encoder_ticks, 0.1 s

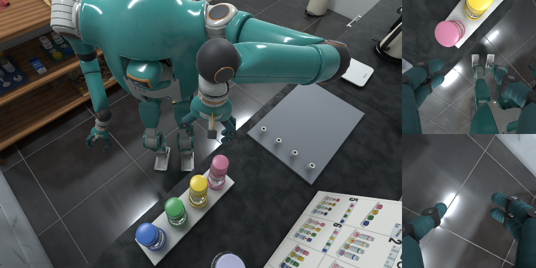R joints -19 23 -19 93 150 44 -40, 153 -387 468, 35 -37 -86, -14 -93 34, 61, tips 0 -40 146, 12 39 147, -12 38 147. L joints 101 73 -52 118 -70 104 -21, 399 197 1063, 0 -1 -100, -6 -100 1, 69, tips 0 43 145, 12 -43 147, -12 -43 147. Torso joints 439. Base. Camera 683 169 1536, -51 2 -86, -2 100 3
1836,2309,1835,3105,3751,2545,1592,61,0,-40,146,12,39,147,-12,38,147,3202,2884,1458,3396,1247,3234,1812,69,0,43,145,12,-43,147,-12,-43,147,439,0,0,2048

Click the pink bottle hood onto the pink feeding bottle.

done
